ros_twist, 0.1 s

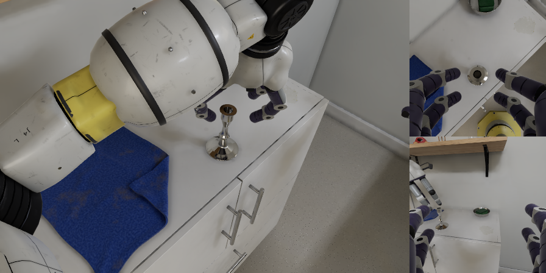R 709 -313 252, 72 69 -7, 69 -72 0, 202, tips 29 -117 235, 29 116 235, -29 116 235, -29 -116 235. L 762 132 189, 37 -7 -93, -20 -98 -1, 75, tips 29 50 234, 29 -50 234, -29 -50 234, -29 50 234. Camera 190 389 728, 65 -23 -72, -25 -96 7

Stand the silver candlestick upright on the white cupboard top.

right_twist: {linear: {x: 0.001, y: 0.001, z: 0.000}, angular: {x: 0.00, y: 0.00, z: 0.00}}
right_gripper: {position: 0.202}
right_thumb: {thumb_x: 0.000, thumb_y: 0.000, thumb_z: 0.000}
right_index: {index_x: 0.000, index_y: 0.000, index_z: 0.000}
right_middle: {middle_x: 0.000, middle_y: 0.000, middle_z: 0.000}
right_ring: {ring_x: 0.000, ring_y: 0.000, ring_z: 0.000}
left_twist: {linear: {x: 0.000, y: 0.001, z: 0.000}, angular: {x: 0.00, y: 0.00, z: 0.00}}
left_gripper: {position: 0.075}
left_thumb: {thumb_x: 0.000, thumb_y: 0.000, thumb_z: 0.000}
left_index: {index_x: 0.000, index_y: 0.000, index_z: 0.000}
left_middle: {middle_x: 0.000, middle_y: 0.000, middle_z: 0.000}
left_ring: {ring_x: 0.000, ring_y: 0.000, ring_z: 0.000}
